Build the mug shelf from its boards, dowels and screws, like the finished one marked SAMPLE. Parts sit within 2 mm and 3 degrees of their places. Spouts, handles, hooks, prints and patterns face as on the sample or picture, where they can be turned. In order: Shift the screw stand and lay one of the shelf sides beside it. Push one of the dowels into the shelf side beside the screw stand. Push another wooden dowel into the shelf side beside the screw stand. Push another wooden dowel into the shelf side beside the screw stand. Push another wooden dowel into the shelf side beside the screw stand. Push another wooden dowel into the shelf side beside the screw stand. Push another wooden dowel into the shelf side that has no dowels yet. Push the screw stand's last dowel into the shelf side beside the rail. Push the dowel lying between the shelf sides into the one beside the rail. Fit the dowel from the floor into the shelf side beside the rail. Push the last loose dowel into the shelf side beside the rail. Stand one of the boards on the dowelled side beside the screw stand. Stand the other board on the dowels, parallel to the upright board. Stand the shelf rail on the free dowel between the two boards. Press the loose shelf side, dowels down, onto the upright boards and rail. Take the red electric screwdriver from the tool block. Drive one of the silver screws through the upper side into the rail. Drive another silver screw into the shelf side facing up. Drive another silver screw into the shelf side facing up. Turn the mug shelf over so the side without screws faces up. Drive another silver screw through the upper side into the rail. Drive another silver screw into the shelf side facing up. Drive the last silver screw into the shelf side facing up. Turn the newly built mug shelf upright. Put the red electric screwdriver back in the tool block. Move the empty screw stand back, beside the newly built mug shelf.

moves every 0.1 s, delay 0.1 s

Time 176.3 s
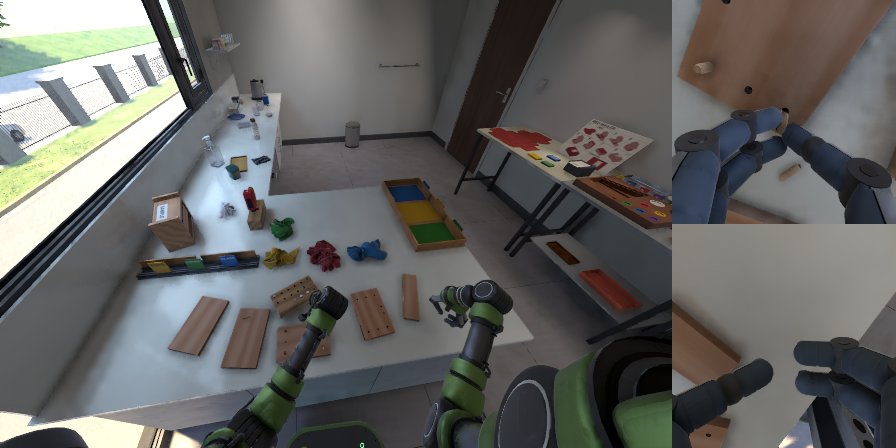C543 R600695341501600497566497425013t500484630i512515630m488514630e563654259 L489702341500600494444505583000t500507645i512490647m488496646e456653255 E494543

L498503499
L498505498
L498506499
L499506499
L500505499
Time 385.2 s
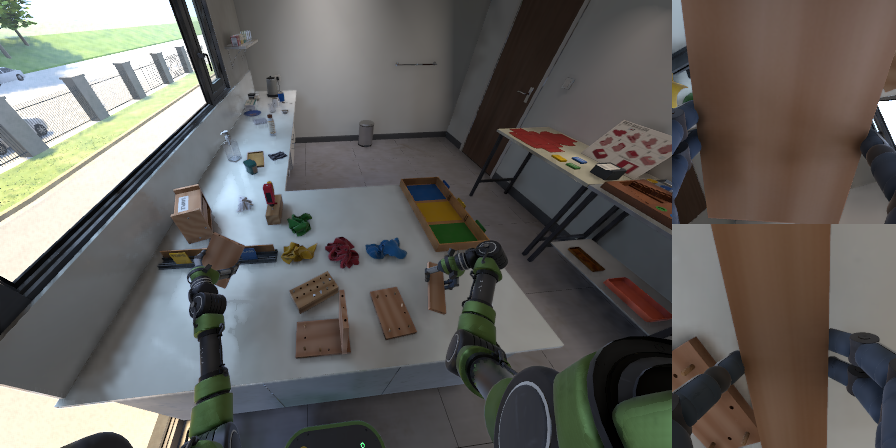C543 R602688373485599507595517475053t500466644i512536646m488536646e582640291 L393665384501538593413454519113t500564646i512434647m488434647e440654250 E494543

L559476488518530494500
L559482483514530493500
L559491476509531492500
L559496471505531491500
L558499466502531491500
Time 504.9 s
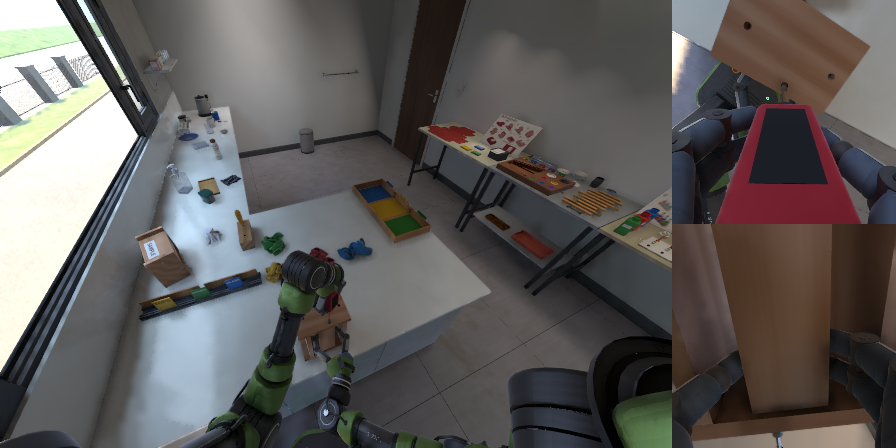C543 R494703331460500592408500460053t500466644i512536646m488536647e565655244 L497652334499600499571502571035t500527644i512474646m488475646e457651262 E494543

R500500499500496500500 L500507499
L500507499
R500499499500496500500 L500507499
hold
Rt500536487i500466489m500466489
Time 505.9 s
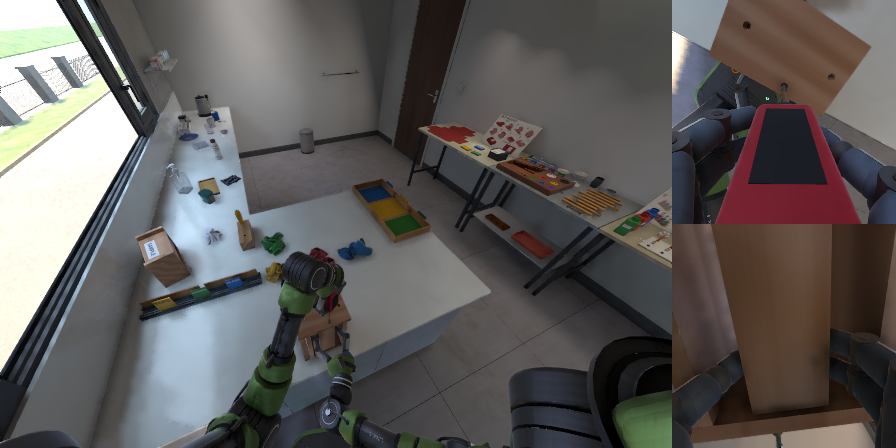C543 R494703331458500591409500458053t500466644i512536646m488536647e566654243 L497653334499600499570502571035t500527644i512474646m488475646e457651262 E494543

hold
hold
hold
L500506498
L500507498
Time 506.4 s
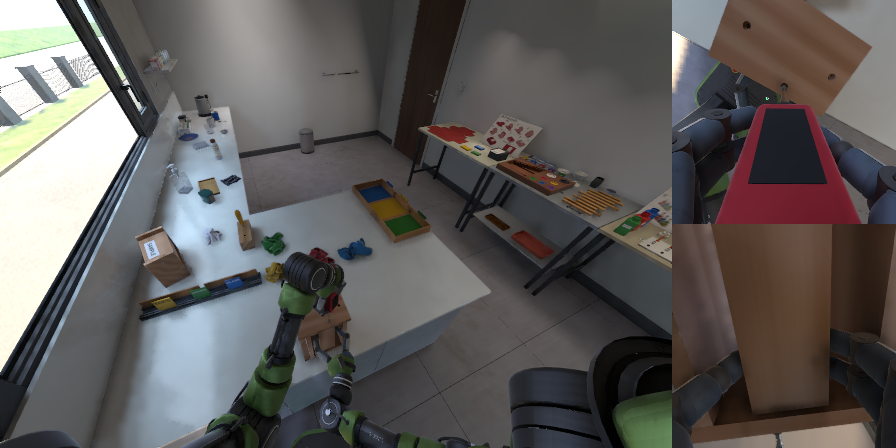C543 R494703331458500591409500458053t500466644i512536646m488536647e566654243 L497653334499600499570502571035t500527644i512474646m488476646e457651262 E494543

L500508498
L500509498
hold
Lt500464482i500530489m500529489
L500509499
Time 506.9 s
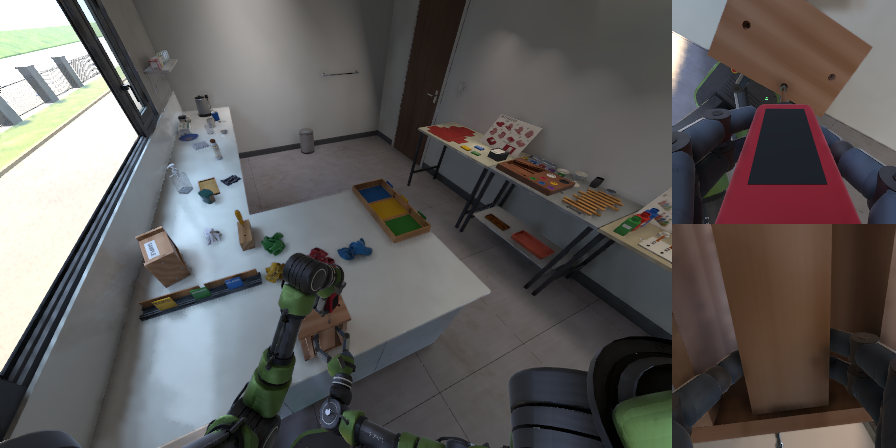C543 R494703331458500591409500458053t500466644i512536646m488536647e566654243 L497653334499600499570501571035t500527644i512474646m488476646e457651261 E494543

hold
L499509498
hold
L499509498
hold
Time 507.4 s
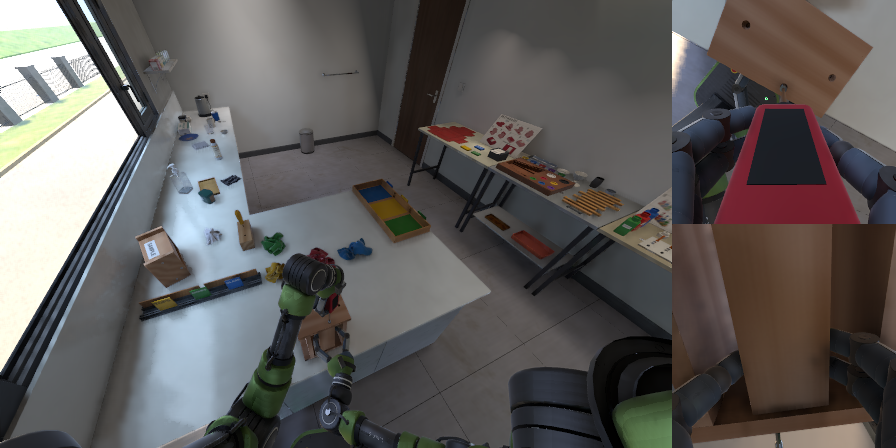C543 R494703331458500591409500458053t500466644i512536646m488536647e566654243 L497654334499600499570501571035t500527644i512473646m488475646e457651261 E494543

hold
hold
L500509499
hold
hold
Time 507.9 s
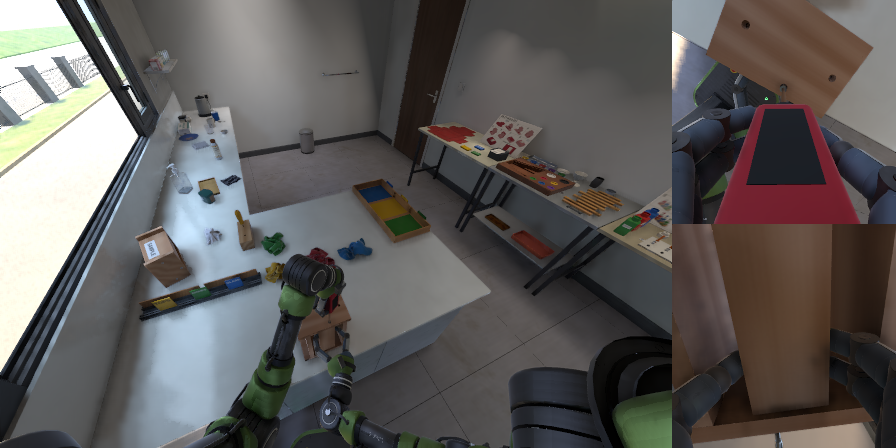C543 R494703331458500591409500458053t500466644i512536646m488536647e566654243 L497654334499600499570501572035t500527644i512473646m488475646e457652261 E494543

L499509498
hold
hold
hold
Rt500536488i500466488m500466488 L500509498
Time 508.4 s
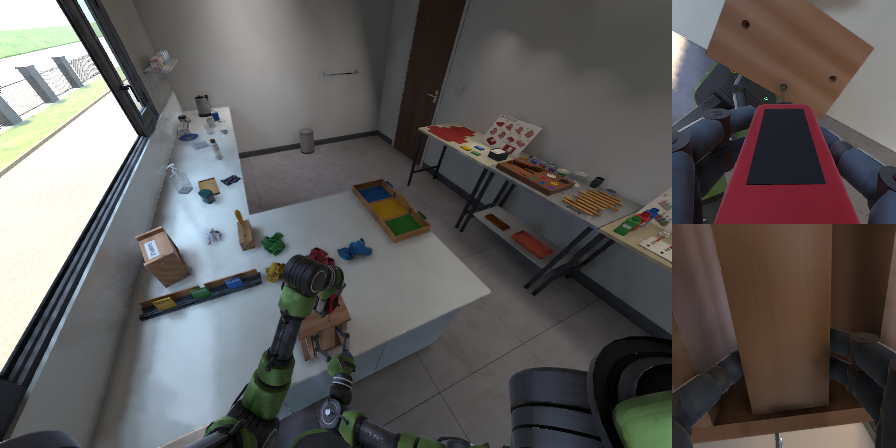C543 R494703331458500591409500458053t500466644i512536646m488536647e566654243 L497655334499600499570501572035t500527644i512473646m488475646e456652260 E494543

hold
L500509498
hold
L499509498
hold
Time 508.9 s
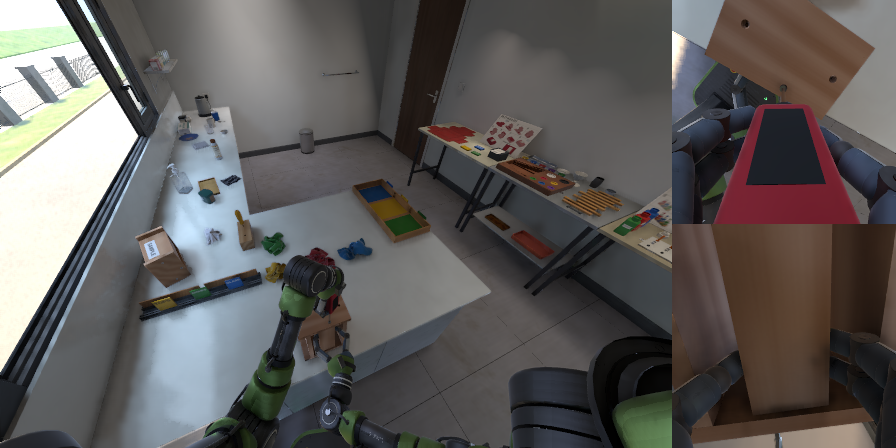C543 R494703331458500591409500458053t500466644i512536646m488536647e566654243 L497655334499600499569501572035t500527644i512473646m488475646e456652260 E494543

L499509498
hold
L500509498
hold
hold
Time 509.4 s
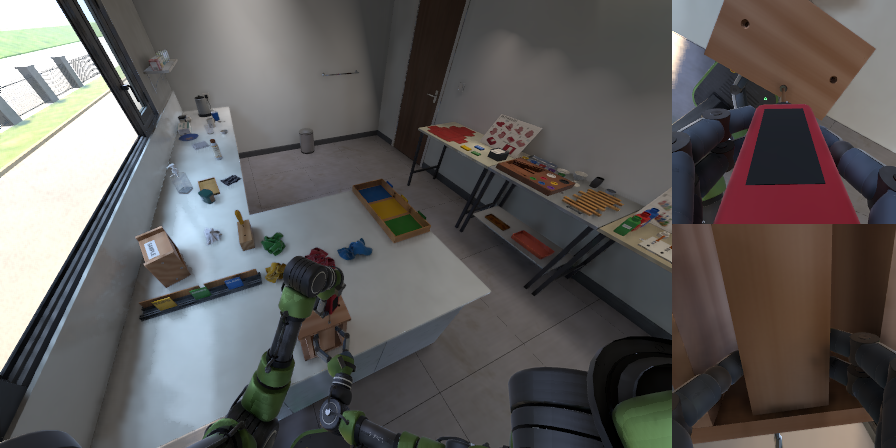C543 R494703331458500591409500458053t500466644i512536646m488536647e566654243 L497656334499600499569501572035t500527644i512473646m488475646e456652260 E494543

hold
hold
hold
hold
hold
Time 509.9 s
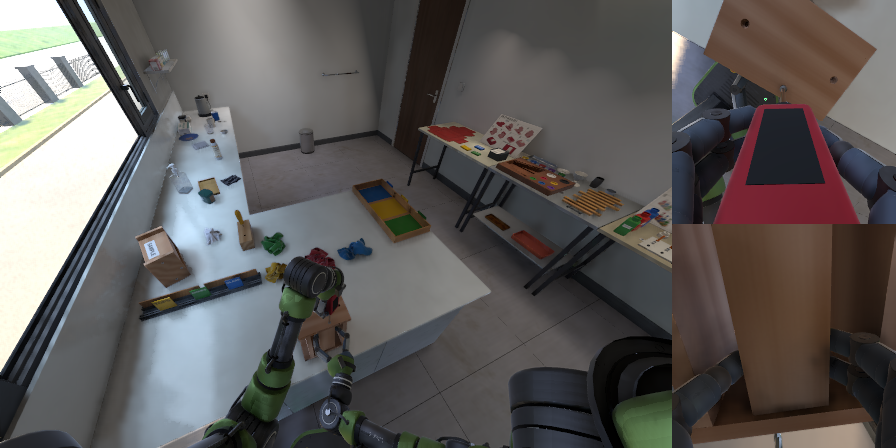C543 R494703331458500591409500458053t500466644i512536646m488536647e566654243 L497656334499600499569501572035t500527644i512473646m488475646e456652259 E494543

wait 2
L499507498
L499509498
L499511498
L500512498
hold
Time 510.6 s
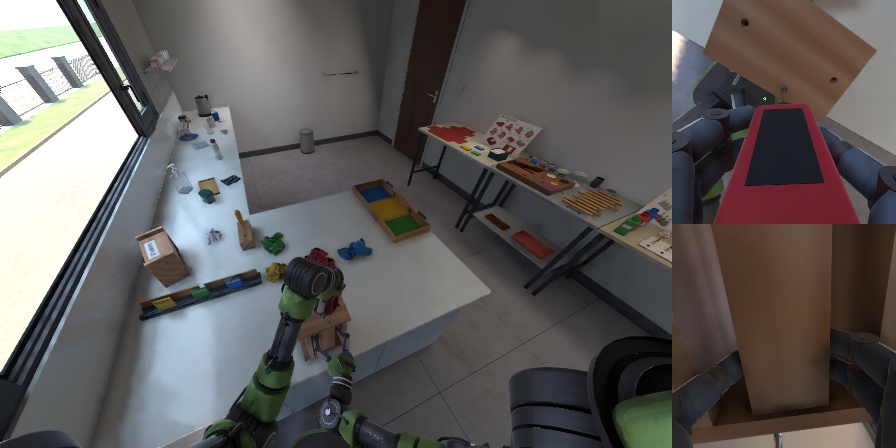C543 R494703331458500591409500458053t500466644i512536646m488536647e566654243 L497657334500600499568501573035t500527644i512473646m488476646e456652259 E494543

hold
L499512498
Rt500535489
hold
hold
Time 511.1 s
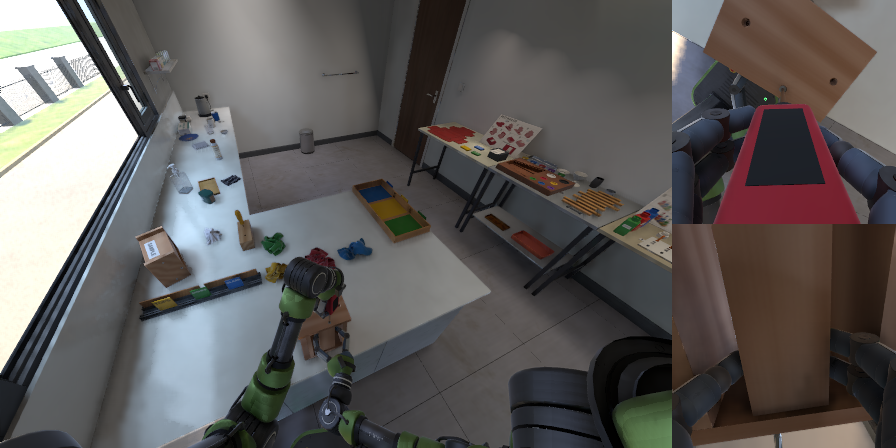C543 R494703332458500591409500458053t500466644i512536646m488536647e566654244 L497657334499600499569501572035t500526644i512473646m488475646e456652260 E494543

L499513499
R500500499500498500500 L499511499500502500500
R499500498500500500500 L499507499500497500500
R499500498500502500500 L499504499500494500500
R499500498500503500500 L499502499500492500500
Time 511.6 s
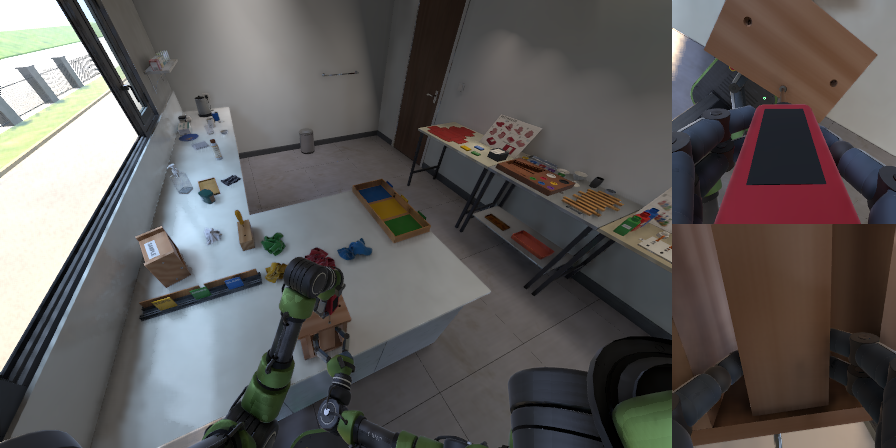C543 R494703331460500592408500460053t500465644i512536646m488536647e566655244 L497656334500600499567501575035t500526644i512473646m488475646e456652260 E494543

R499499498500503500500 L499499499500493500500
L500497498
L500494498
Rt500537488 L500490498
L500488498
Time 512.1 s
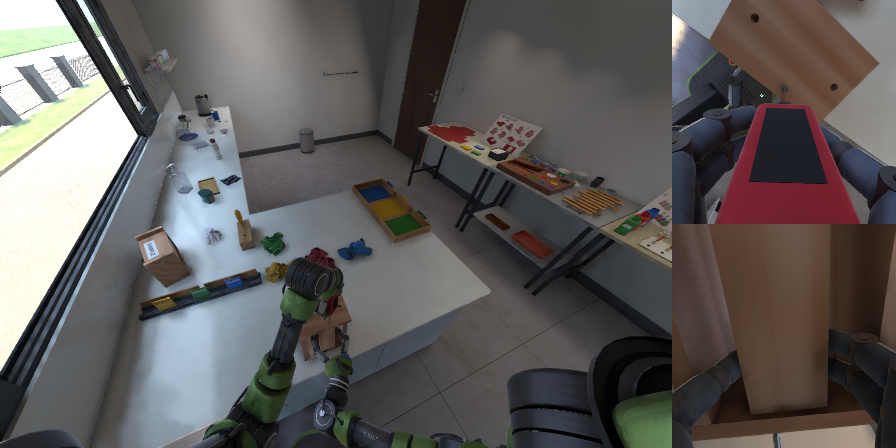C543 R494703330464500593407500464053t500465645i512535646m488535646e564655244 L497656333500600498561502579035t500527644i512474646m488475646e456652259 E494543

hold
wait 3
R500500498
Re498496501 Le499496499
Re496492502 Le498492496
Re494489502 Le497490495
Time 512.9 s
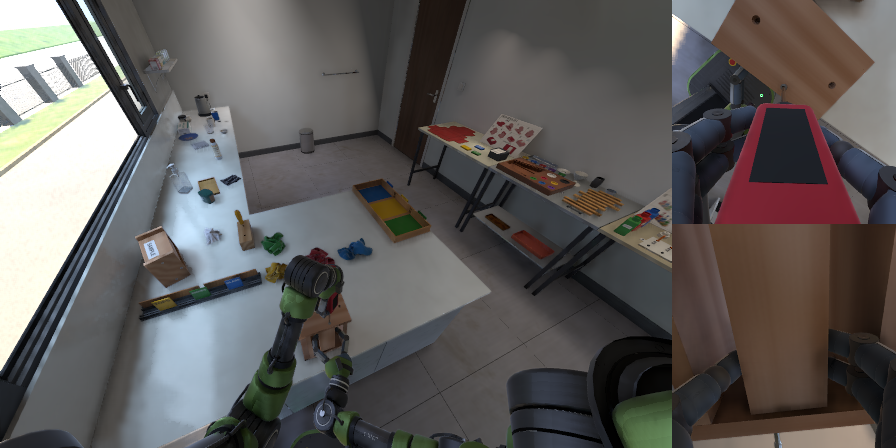C543 R494703330464500593407500464053t500465645i512535646m488535646e564655244 L497653333500600499561501579035t500527644i512474646m488475646e457652260 E494543

L500499498
hold
hold
hold
L496497506500501500500
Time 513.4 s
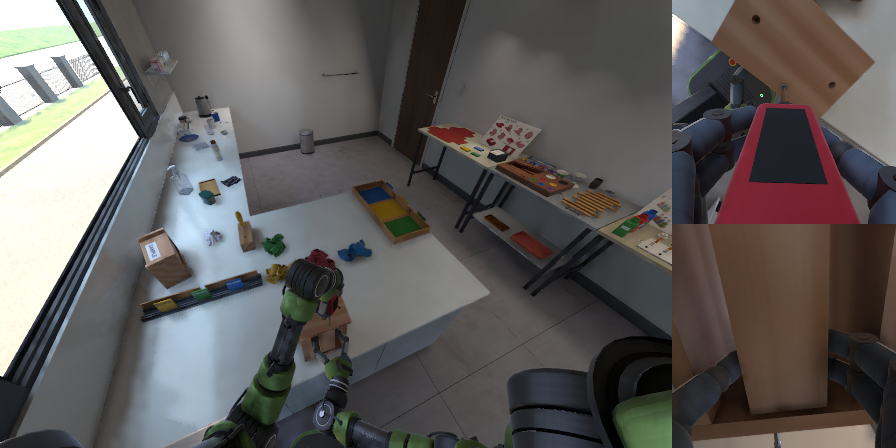C543 R494706330464500593407500464053t500465645i512535646m488535646e562655245 L497656333500600498561501579035t500527644i512474646m488475646e456652258 E494543

L492496514500503500500
L485494528500506500500
L479492540500509500500
L474490550500511500500
L471489556501512500500
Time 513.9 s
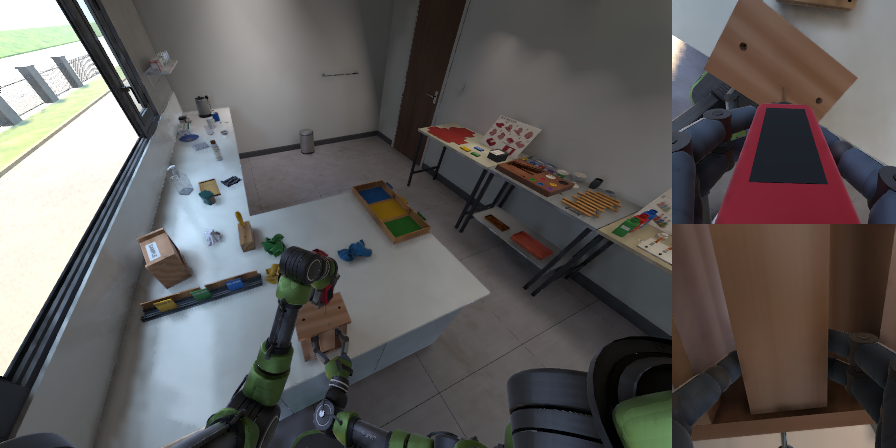C543 R494706331464500593407500464053t500465645i512535646m488535646e562655245 L492655343500600498567502575035t500527644i512474646m488475646e457650264 E494543

L469488558501513500500
L469489558501513500500
L469496557501513500500
L471506555501513500500
L475525546501510500500
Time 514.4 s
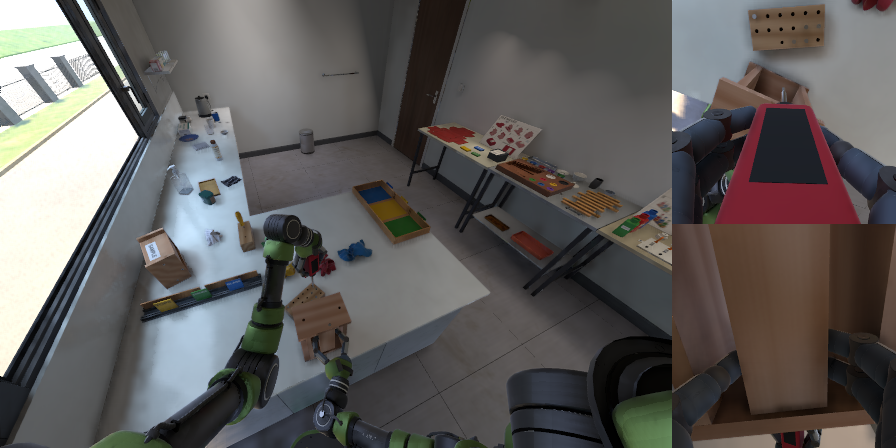C543 R494706330464500593407500464053t500465645i512535646m488535646e562655245 L480652367499600498579502561035t500527644i512474646m488475646e455642283 E494543

L482542534500508500500
L489556518
L495563507
L499567500
L500567498
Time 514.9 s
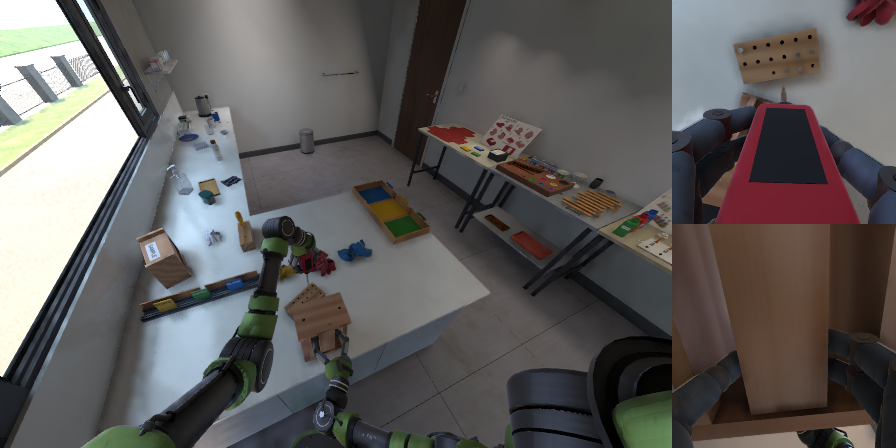C543 R494706330464500593407500464053t500465645i512535646m488535646e562655245 L474671379499600498584502554035t500527644i512474646m488475646e451639289 E494543

L500563498
L500557497
L501545498
L501533497
L501518498501500500500
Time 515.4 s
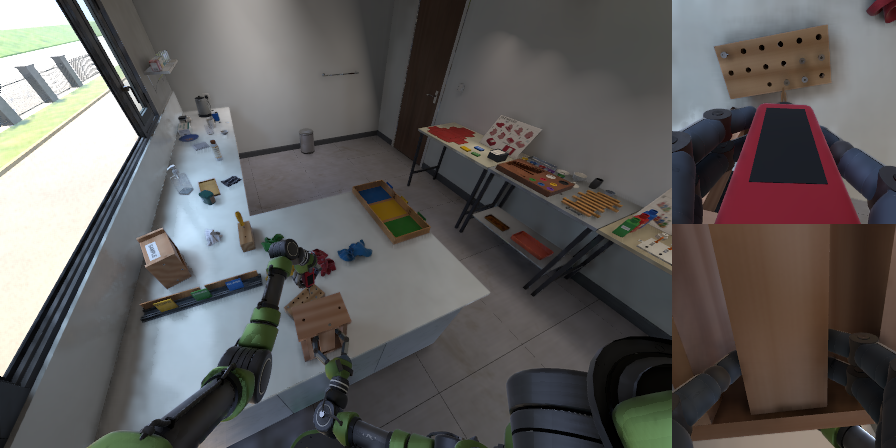C543 R494706330464500593407500464053t500465645i512535646m488535646e562655245 L474696379499600498584502554035t500527644i512474646m488475646e451642285 E494543

hold
hold
hold
hold
L501503499
L502509500
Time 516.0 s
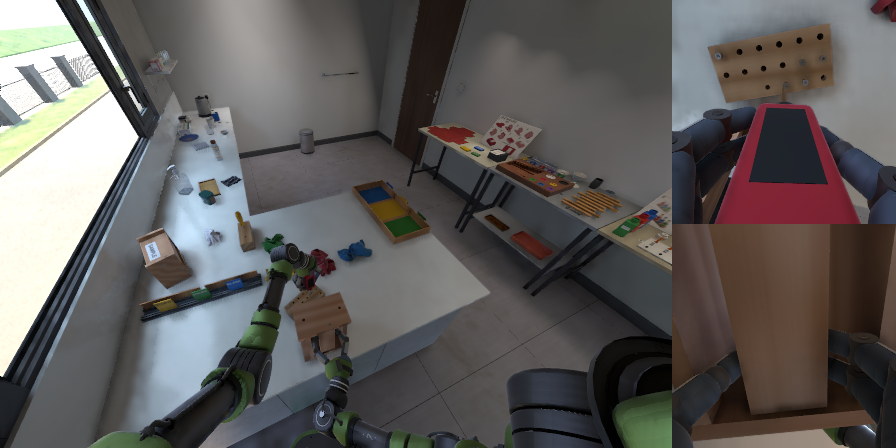C543 R494706330464500593407500464053t500465645i512535646m488535646e562655245 L474699379499600499584502554035t500527644i512474646m488475646e451642284 E494543

L502512500
L502511500
L501509499
L501507499
L500506499
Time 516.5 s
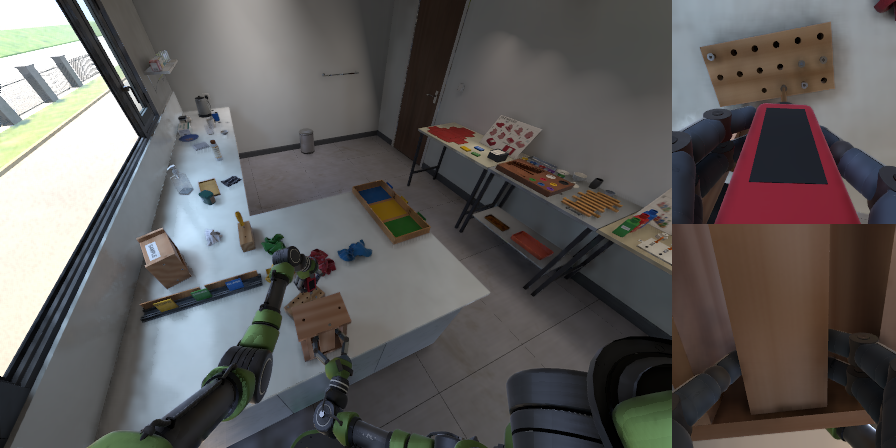C543 R494706330464500593407500464053t500465645i512535646m488535646e562655245 L475704379499600499584502554035t500527644i512474646m488475646e451642285 E494543

L500505499
hold
hold
L500502498
L500500499
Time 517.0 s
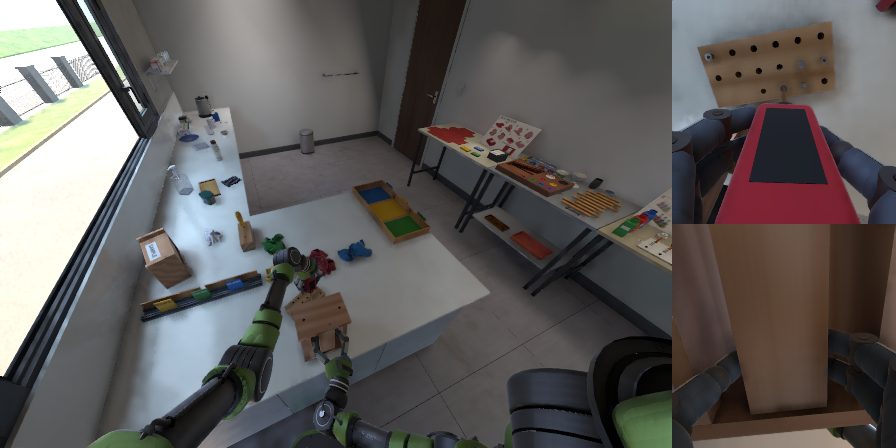C543 R494706331464500593407500464053t500464645i512535646m488535646e562655245 L475706380499600499584502554035t500527644i512474646m488475646e451641286 E494543

hold
hold
hold
L500491498
L500484498
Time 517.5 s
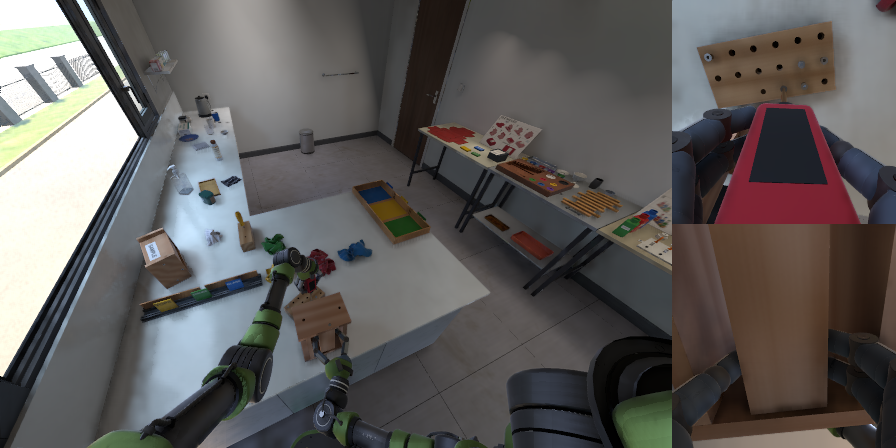C543 R494706330464500593407500464053t500464645i512535646m488535646e562655245 L475705380499600499584502554035t500527644i512474646m488475646e451642285 E494543

L500475499
L500470499
L502465498
L504460495
L508452491
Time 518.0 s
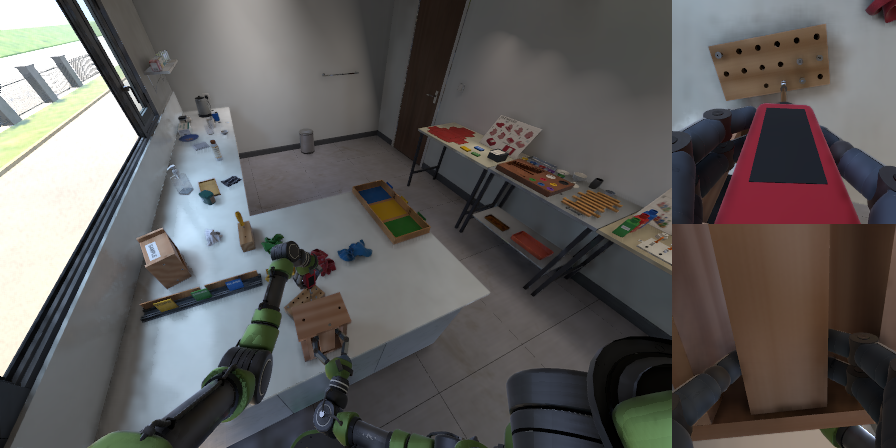C543 R494706330464500593407500464053t500464645i512535646m488535646e562655245 L475695379499600499584502554035t500527644i512474646m488475646e451642284 E494543

L511444488
L513438485
L514435484
L515434483
L516434484
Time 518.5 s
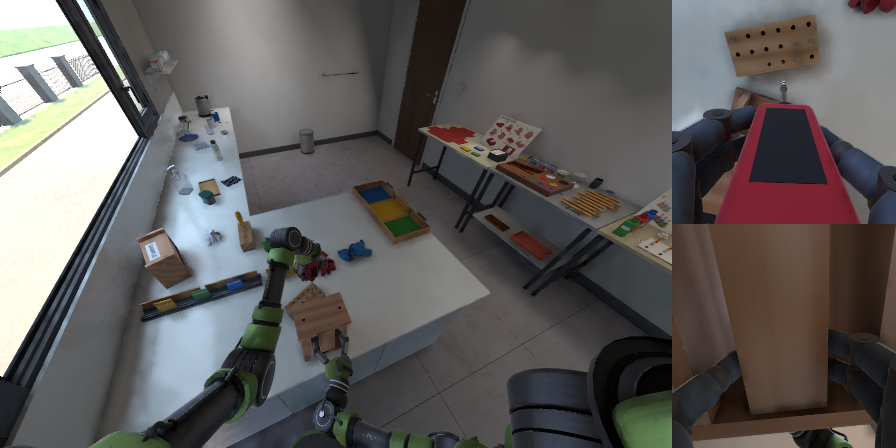C543 R494706330464500593407500464053t500464645i512535646m488535646e562655245 L479672374499600499584501554035t500527644i512474646m488475646e453642284 E494543

L516434484
L516435483
L519437480500500500500
L523441475
L531452468
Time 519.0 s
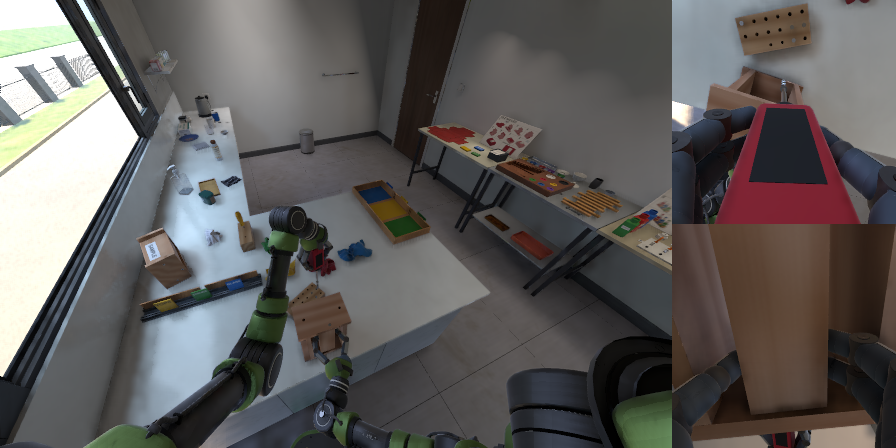C543 R494706330464500593407500464053t500464645i512535646m488535646e562655245 L486646368499600499584501554035t500527644i512474646m488475646e457639288 E494543

L537465461
L541481457
L540493458
L531503466
L521508477
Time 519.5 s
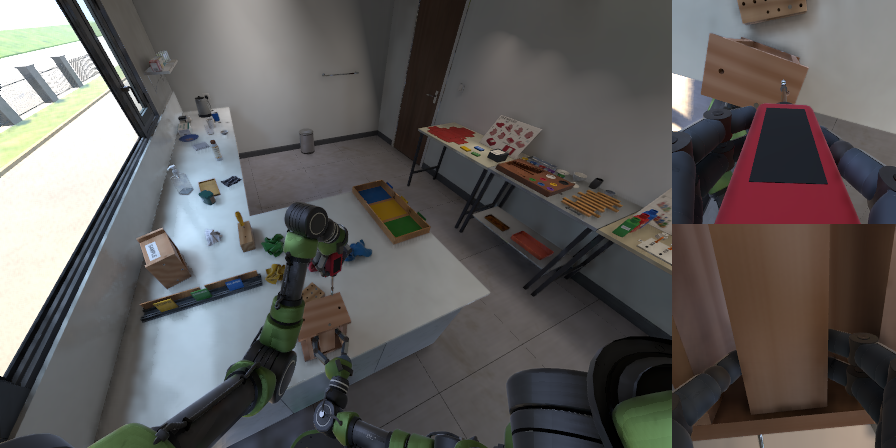C543 R494706330464500593407500464053t500465645i512535646m488535646e562655245 L501635352499600499584501554035t500527644i512474646m488475646e464639286 E494543

L510507488500500499500
L504504494
hold
hold
hold
L501506499t500465483i500529489m500530487
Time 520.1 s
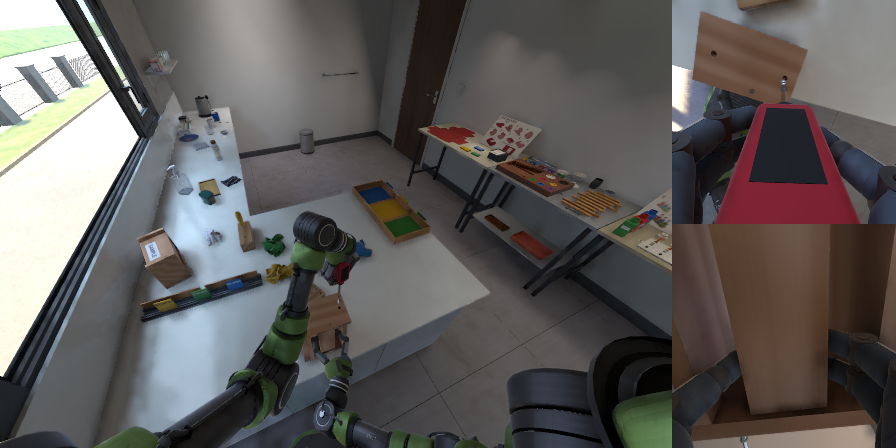C543 R494706330464500593407500464053t500465645i512535646m488535646e562655245 L505638348500600499584501554035t500527644i512474646m488475646e466641282 E494543

L501513499
L502520498
L501521498
L501518498
L500515498
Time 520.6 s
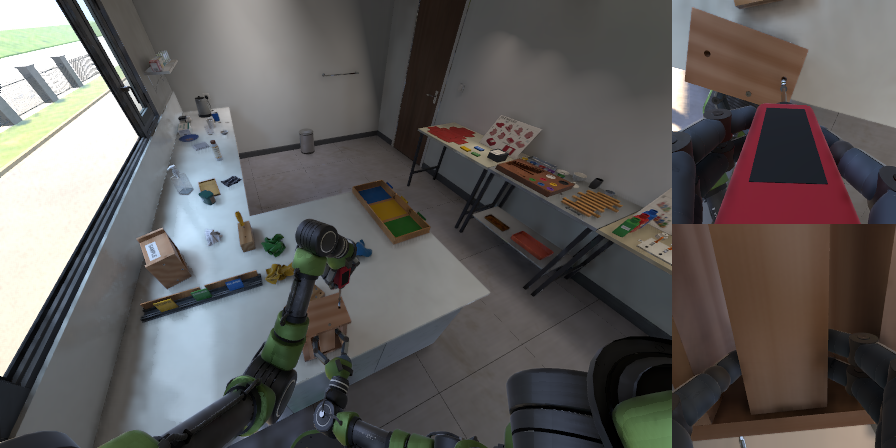C543 R494706330464500593407500464053t500465645i512535646m488535646e562655245 L506644348500600499584501554035t500527644i512474646m488475646e465643279 E494543

L500513499
L500513499
L500509499
hold
hold
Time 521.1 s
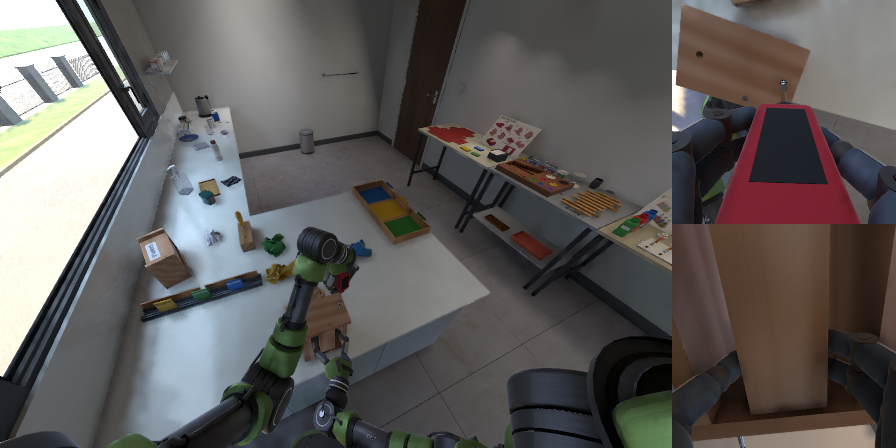C543 R494706330464500593407500464053t500465645i512535646m488535646e562655245 L506650348500600499584501554035t500527644i512474646m488475646e463645276 E494543

hold
L500501498
L500504498
L500507498
L500507499
hold
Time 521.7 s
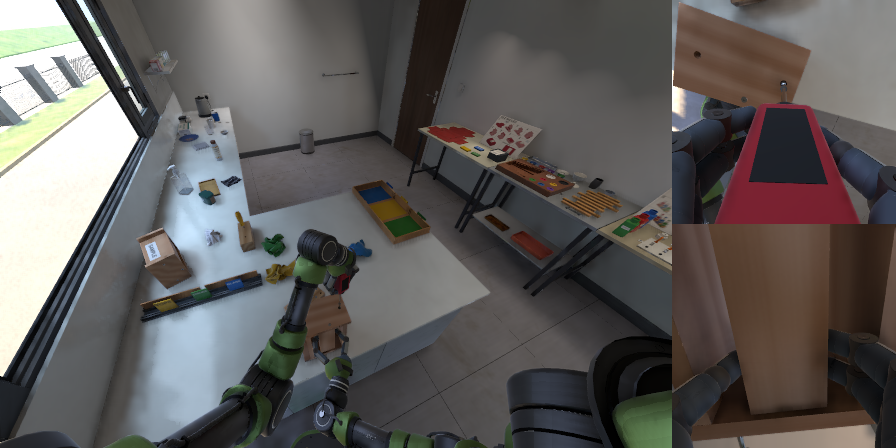C543 R494706330464500593407500464053t500464645i512535646m488535646e562655245 L506652348500600499584501554035t500527644i512474646m488475646e463645275 E494543

hold
L499504498
hold
hold
hold
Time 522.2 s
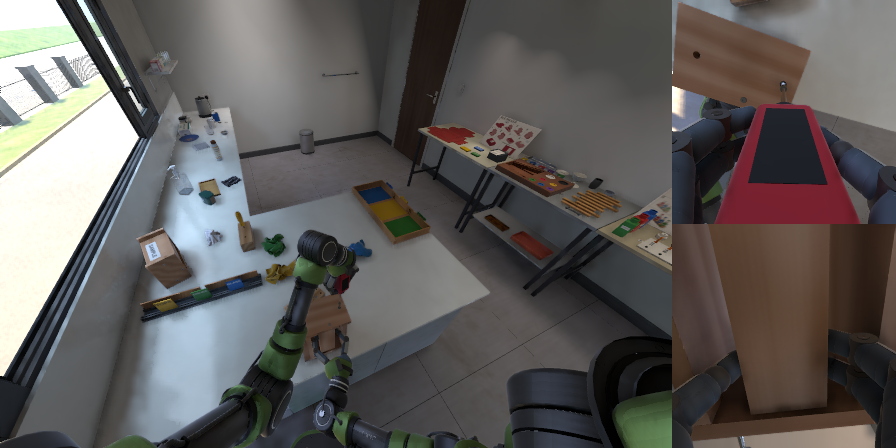C543 R494706331464500593407500464053t500464645i512535646m488535646e562655245 L506652349500600500584501554035t500527644i512474646m488475646e463646275 E494543

hold
hold
hold
L500503499
L500505499
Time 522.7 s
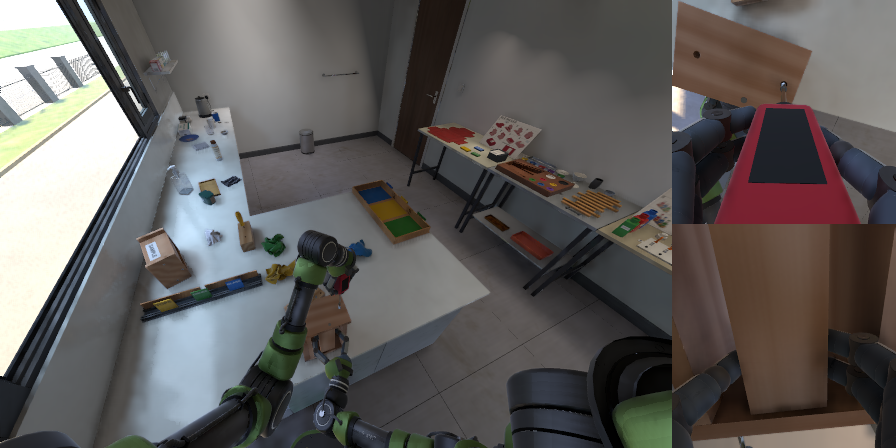C543 R494706331464500593407500464053t500464645i512535646m488535646e562655245 L506652348500600499584501555035t500527644i512474646m488475646e463646275 E494543

L500507498
L500508498
L500509498
L500509499
L500510499
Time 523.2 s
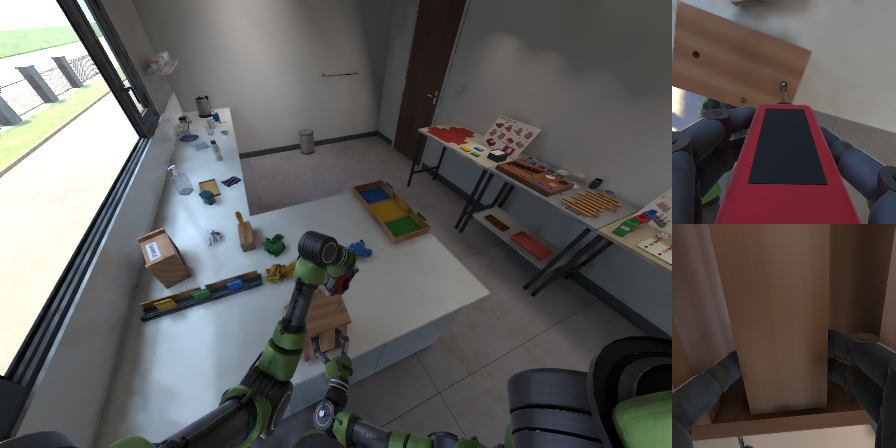C543 R494706331464500593407500464053t500464645i512535646m488535646e562655246 L506653349500600499584501555035t500526644i512473646m488475646e463646275 E494543

Li500530489m500529489
hold
L500510498
hold
hold
